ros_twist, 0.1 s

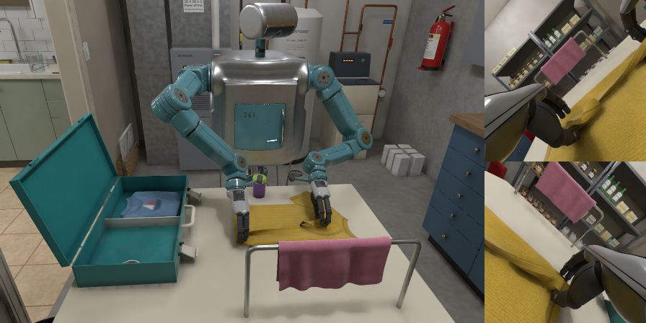R 530 -97 827, 25 1 -97, 97 0 25, 34, tips 15 22 124, 21 71 125, 4 71 125. L 484 166 831, 50 1 -87, -87 0 -50, 35, tips 15 -22 124, 21 -72 126, 4 -71 125. Base. Camera 1327 -170 1477, -89 8 -45, 8 100 1

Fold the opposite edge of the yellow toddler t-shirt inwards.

right_twist: {linear: {x: -0.014, y: -0.001, z: 0.004}, angular: {x: -0.03, y: 0.14, z: 0.00}}
right_gripper: {position: 0.034}
right_thumb: {thumb_x: 0.000, thumb_y: 0.000, thumb_z: 0.000}
right_index: {index_x: 0.000, index_y: 0.000, index_z: 0.000}
right_middle: {middle_x: 0.000, middle_y: 0.000, middle_z: 0.000}
left_twist: {linear: {x: -0.009, y: 0.002, z: -0.001}, angular: {x: 0.00, y: 0.13, z: 0.00}}
left_gripper: {position: 0.035}
left_thumb: {thumb_x: 0.000, thumb_y: 0.000, thumb_z: 0.000}
left_index: {index_x: 0.000, index_y: 0.000, index_z: 0.000}
left_middle: {middle_x: 0.000, middle_y: 0.000, middle_z: 0.000}
cmd_vel: {linear: {x: 0.000, y: 0.000}, angular: {z: 0.00}}
